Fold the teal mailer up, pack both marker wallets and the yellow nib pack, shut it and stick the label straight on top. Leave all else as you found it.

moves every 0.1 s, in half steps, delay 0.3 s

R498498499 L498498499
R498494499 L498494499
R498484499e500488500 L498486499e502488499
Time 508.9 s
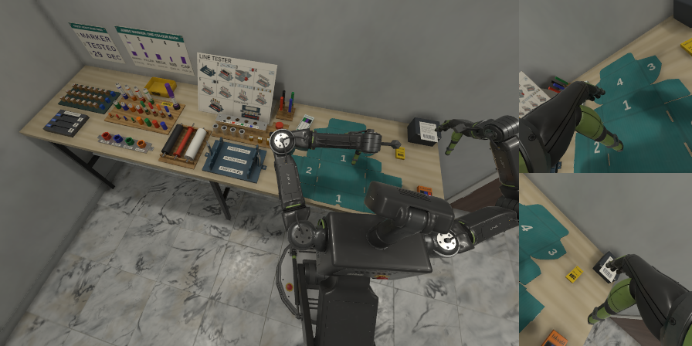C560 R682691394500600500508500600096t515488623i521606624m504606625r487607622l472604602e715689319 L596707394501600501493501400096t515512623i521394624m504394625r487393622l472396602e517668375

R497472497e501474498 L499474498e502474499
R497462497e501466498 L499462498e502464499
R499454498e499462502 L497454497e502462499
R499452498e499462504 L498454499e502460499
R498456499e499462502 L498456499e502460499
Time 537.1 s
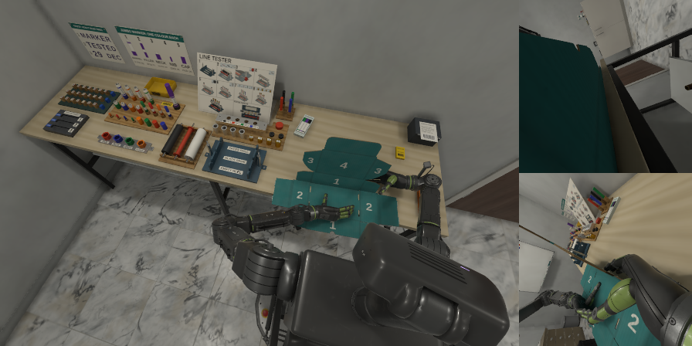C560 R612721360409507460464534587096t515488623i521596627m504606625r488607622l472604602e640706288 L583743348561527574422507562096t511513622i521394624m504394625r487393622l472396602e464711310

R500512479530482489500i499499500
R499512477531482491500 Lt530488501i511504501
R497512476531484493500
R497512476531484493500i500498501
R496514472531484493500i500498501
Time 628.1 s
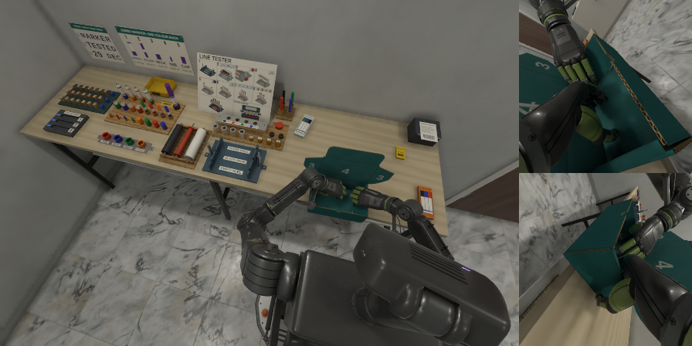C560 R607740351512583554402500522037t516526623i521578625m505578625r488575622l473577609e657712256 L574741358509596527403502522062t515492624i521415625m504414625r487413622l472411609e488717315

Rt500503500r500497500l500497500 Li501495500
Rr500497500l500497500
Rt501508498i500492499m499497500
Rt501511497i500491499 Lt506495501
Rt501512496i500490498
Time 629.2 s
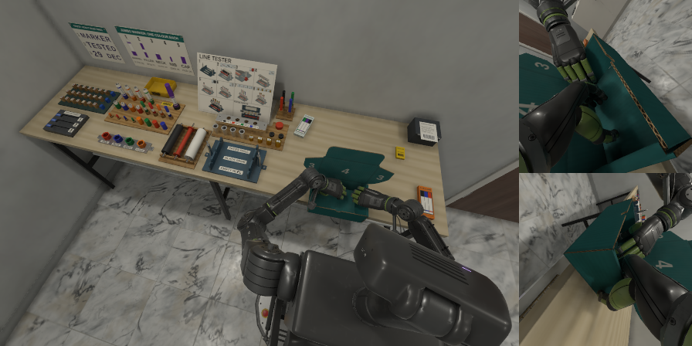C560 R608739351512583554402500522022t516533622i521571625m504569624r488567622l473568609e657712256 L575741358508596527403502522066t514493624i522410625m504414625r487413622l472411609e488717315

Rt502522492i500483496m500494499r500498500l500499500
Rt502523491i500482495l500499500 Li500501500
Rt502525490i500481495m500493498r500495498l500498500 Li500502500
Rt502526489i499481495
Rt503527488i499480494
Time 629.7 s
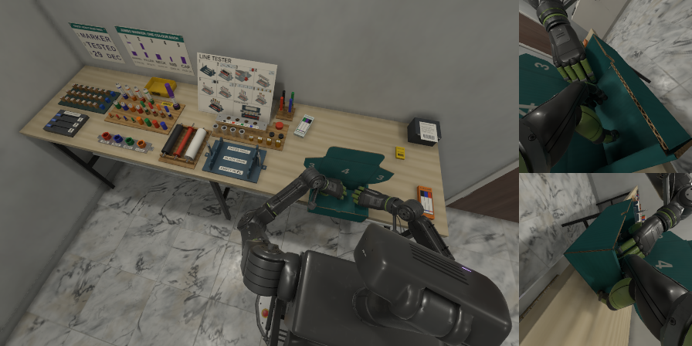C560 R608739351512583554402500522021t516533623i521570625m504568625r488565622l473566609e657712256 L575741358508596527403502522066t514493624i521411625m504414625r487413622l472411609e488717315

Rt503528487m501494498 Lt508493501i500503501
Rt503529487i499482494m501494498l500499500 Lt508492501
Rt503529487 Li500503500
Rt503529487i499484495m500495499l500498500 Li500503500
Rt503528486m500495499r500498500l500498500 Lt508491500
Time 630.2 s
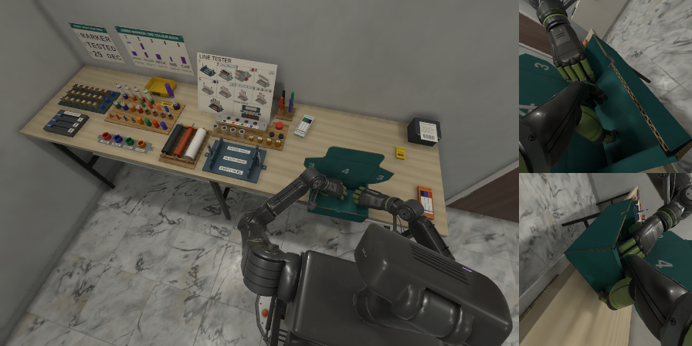C560 R608739351512583554402500522014t516535622i521565625m504564624r487562621l473564609e657712256 L575741358508596527403502523066t514494625i521412625m504414625r487413622l472411609e488717315

Rt504527486i500487495m500495499r500498500l500497500 Lt508490500i500503500
Rt504527486
Rr500498500 Lt508489500
Ri499488496 Li500504500
Rt504528486r501497499 Lt508489500
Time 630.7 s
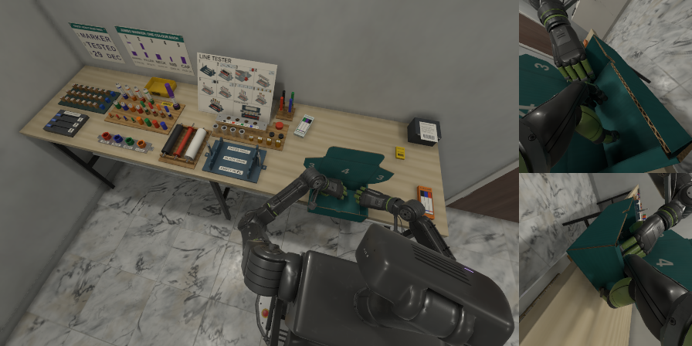C560 R609740351513583554403500522004t515540622i521559624m504560623r487560621l473561609e657712256 L575741358509596527403502523066t514495625i521413625m504414625r487413622l472411609e488717315

Lt508488500
Li500505501
Rm500497499
Lt508488500i500506501
R489498504501500502500 Lt508487500i500506500
hold
Rr500498499 Li500507500
Rt504528485 Lt508487500
R489502504t503523490i500491497m500499500 Lt508486500
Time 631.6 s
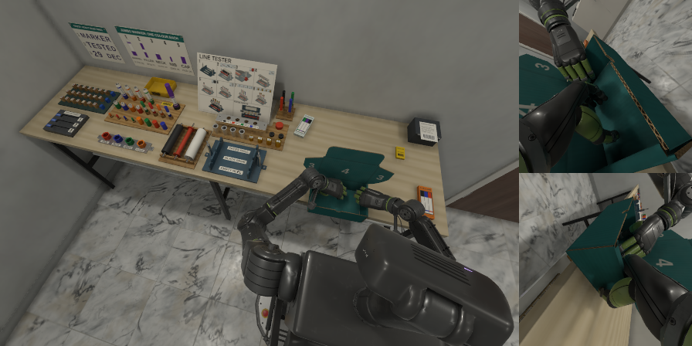C560 R609740351513583554403500522004t515540622i521558624m504559624r488559621l473560609e657712256 L575741358509596526403503523066t514494624i521413626m504414625r487413622l472411609e488717315

R489506504504500501500t502519491i500493497r500499500 Li500507500
R490512503508500500500t502517493i500495498m500501500
R490518501510498499500t502515494i499496498
R492522502508498498500t502514495i499497499m500501500 Lt508485500
R492526502506500498500t503513495m500499499
R492528502506500498500t502512496i500495499m500499500 Li501507500
Lt509486500
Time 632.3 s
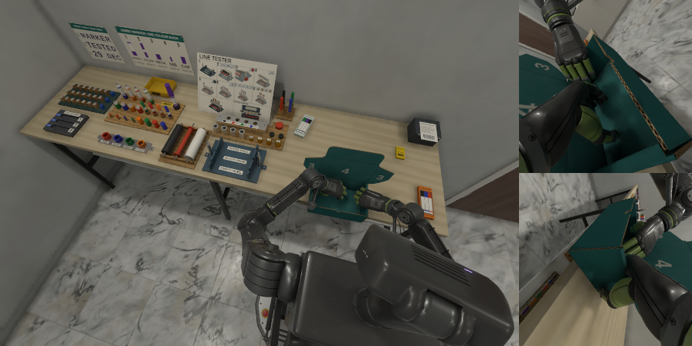C560 R609740351513580559403499523006t514539622i521558624m504560624r488560621l473560609e657712253 L575741358509596527403502523065t514494624i521413625m504414625r487413622l472411609e488717315

R494526502
Rt503513496
Rt503513496i500497499
hold
Li501505500
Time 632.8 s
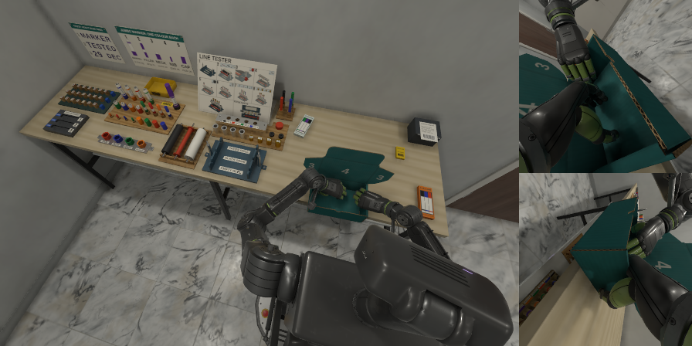C560 R609741351514578561403499523006t514537623i521557624m504559624r488559621l473560609e657713252 L575741358509596527403502522064t514493624i521414625m504414625r487413622l472411609e488717315

Rt503512496
hold
Rt503511496i500498499m500501500
R496528501t502510497
R496530501t502509497i500499499r500501500
Rt502508498i500499500
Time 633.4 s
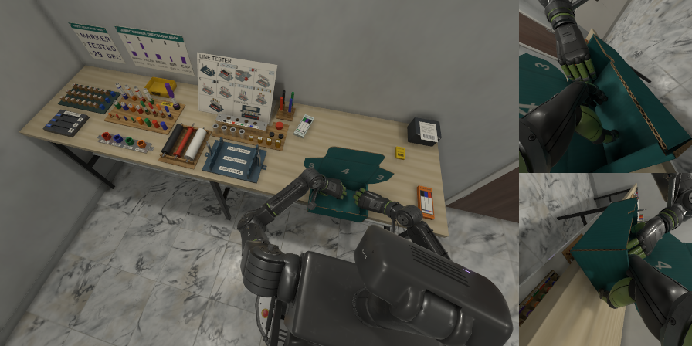C560 R608741351514578561403499523006t514537623i521557624m504559624r488559621l473560609e657713252 L575741358509596527403502522064t514493624i521414625m504414625r487413622l472411609e488717315

Lt509486500
Ri500499500m500501500 Li501504500
hold
Rt503508498
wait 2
R496518501t503512496i500498499m500499500
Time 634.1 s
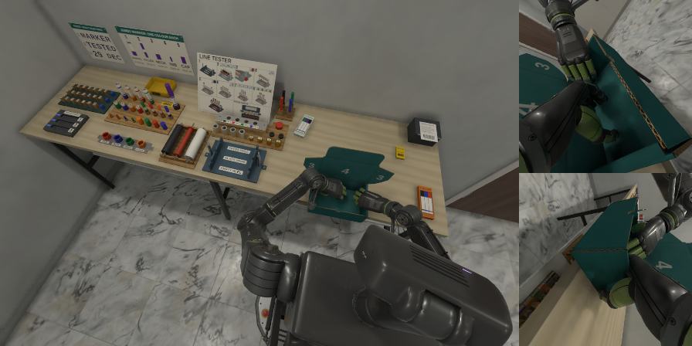C560 R608741351513578561403499523009t514536623i521557624m504561624r488560621l473560609e656713252 L574741358508596527403502522064t514493624i521414625m504414625r487413622l472411609e488717315

R496508501t504522491i499492497m500496499r500499500
R496500501t505531485i499488495m500494498r500498499e495506491
R496492501t504523490i499491497m500496499e496506493 L497528497497500497500t505487500i500508500m500505500r500505500l500506500
R494492502t501507498i500497499m500501500r500501500 L494518494506500494500t501493500i500506500
R494492502t499497501i501501500m500503501r500502500l500501500 L493506490514500490500t501494500m500505500r500505500l500505500
Rt499495500i501503499m500506500r500504501l500504500 L491498492515500489500t501495500i500505500m500505500r500505500l500504500
Rt499494500i500505500m500507501r500506500l500506500 L494490500514498491500t502495500i500505500
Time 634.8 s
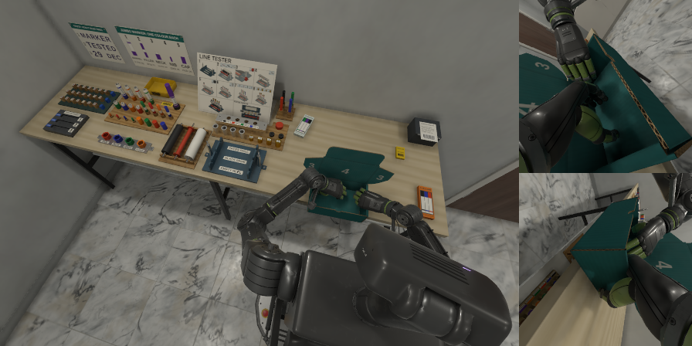C560 R609741351514578560403500523005t515538623i520557624m504558623r488559620l473560609e656713252 L575741358508596527403502522063t515493624i521415625m504414625r487414622l472413609e488717315

Rt499486500i500513501m500511501r500511501l500510500 L501488510508498493500t501495500m500503500r500503500
R499492496t500488501i500512502r500510501l500510500 L504492520503500497500t500499500i500501500m499500500
R498464492i500509501m500506501r500507501l500509500 L506496525t501487498i500506499m500504499
R496434489t501497500 L506498525t500498500i500501500m500501500
R495420485r500502500 L506498525t501492499i500504500m500503500
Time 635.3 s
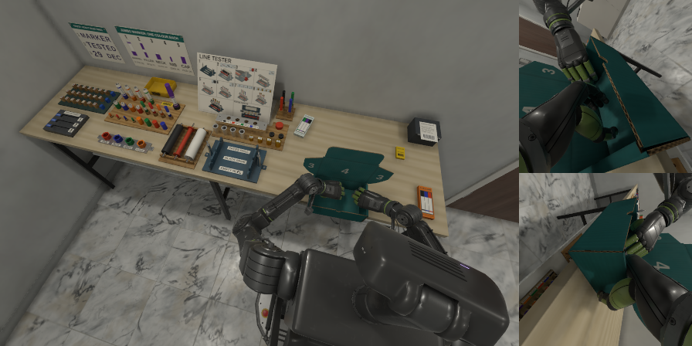C560 R608740352514577562403500523021t514529624i521564624m504567624r488566621l473567609e656714251 L574740359514591538403506522049t515487624i521422625m504422625r488421622l472420609e484719311

R495422485499500502500 L506498525t500504501i500497501m500498501
R503432497497502509500 L506498525
R509448510492504521500 L504498526
R514458519490504530500 L504498526
R516462524489506533500e495498518 L506498525
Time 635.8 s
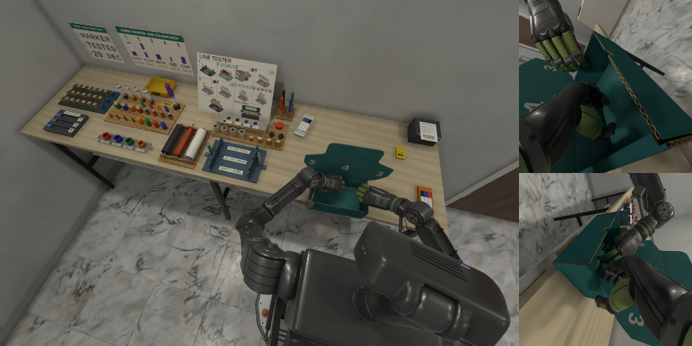C560 R608723349514577562403499523037t515521624i521573625m504573625r488574622l473576609e660710254 L576739366514591539403506522039t516479624i521426625m504424625r488422622l473420609e487717315

R516464526488506535500 L506498525
R514466525488506535500 L505498524
R515466523490506535500 L502500512
R515464523490506535500
R513464523489506533500 L495500485
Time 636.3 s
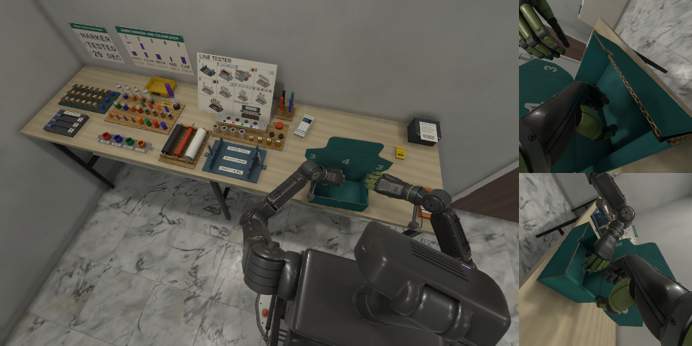C560 R611712354494584554407475528037t515521624i521573625m504573625r488574622l473576609e661707260 L577739374514591538403506522045t515483625i521423626m504422626r488422622l473420609e490714319

R513464523489506533500 L491504471
R513464521488508535500 L492508473
R513464521488508535500 L493510485
R513468521490506535500 L498512494
R513470521490506535500 L499516496
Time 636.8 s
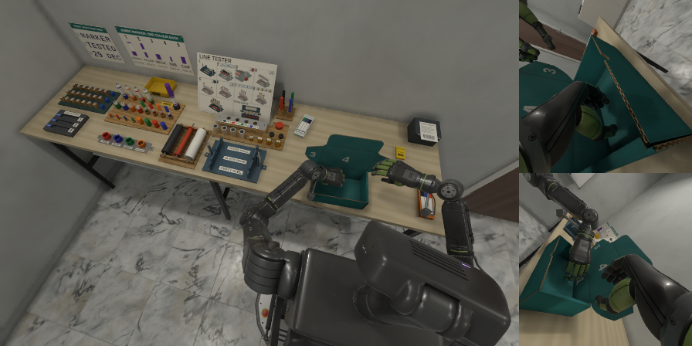C560 R614703360469584545421451537037t515521624i521573625m504573625r488574622l473576609e659706266 L577740372514591539403506522045t515483625i521423626m504422626r488422622l473420609e490715318

R513476521488506535500 L498516499t502501500
R513484521489506533500 L498516499
R511488522489508533500 Lt504500501
R509490522487508533500 Lt504500501
R505494522488506535500 Lt505500501
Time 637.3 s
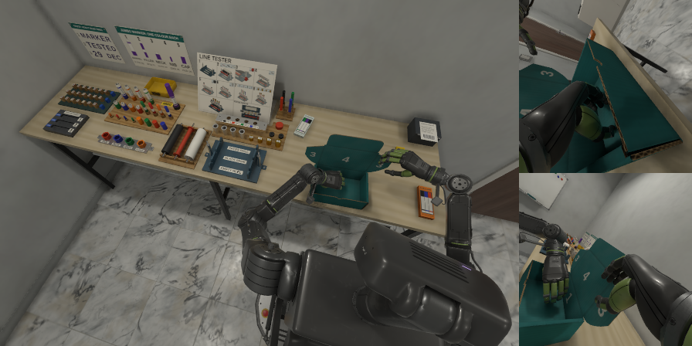C560 R617694366445574538444433549037t515521624i521573625m504573625r488574622l473576609e656707271 L577741370514591539403506522046t512484624i521423626m504422626r488422622l472420609e489716317

R505494522490506535500
R505496522490506535500 Lt506500500
R503498524488506535500
R501500523488508535500 Lt507500500
R500498519489506531500 Li501499500
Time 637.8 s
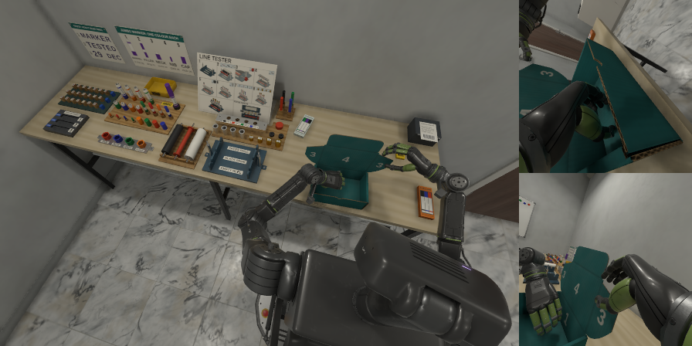C560 R619691372425557535471425560037t515521624i521573625m504573625r488574622l473576609e650709274 L577741370514591540403506522046t512484624i521423626m504422626r488422622l472420609e489716317

R502498512493504519500 Lt508500501
hold
Lt508500501
hold
Lt509500501
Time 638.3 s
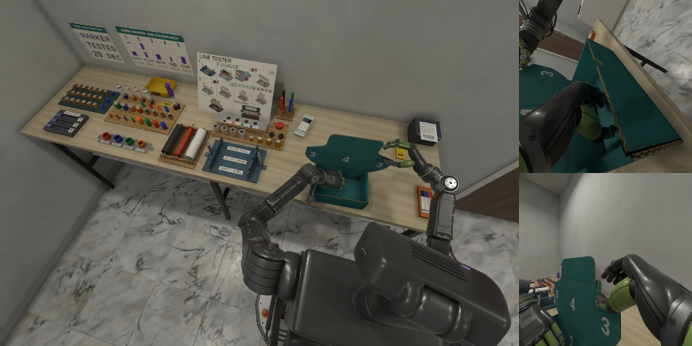C560 R619690378414537534495427568037t515521624i521573625m504573625r488574622l473576609e645712277 L577741371514591540403506522046t513484624i521423625m504422626r488422622l472420609e489716317

hold
R497498497
R498496494 Lt509500500
hold
Lt510500500
hold
Li499499500
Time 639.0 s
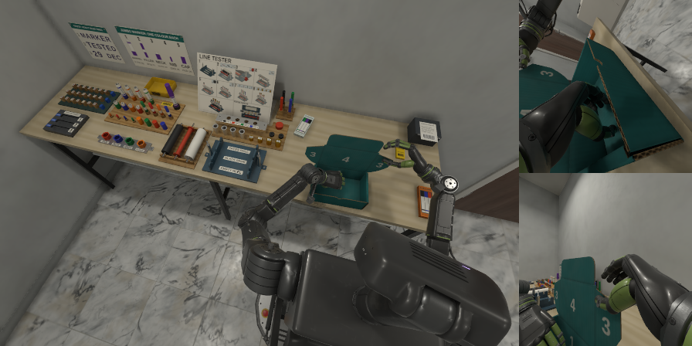C560 R619690377414537534496427568037t515521624i521573625m504573625r488574622l473576609e645712276 L577741371514591540403505522046t514484625i522423625m504422626r488422622l472420609e489716317

R490498501
R469498507
R449498511502498499500 Lt510500501
R447496512506496498500 Lt511500500i500501500
R459494509512498498500
R478496503524500495500 Lt511500500
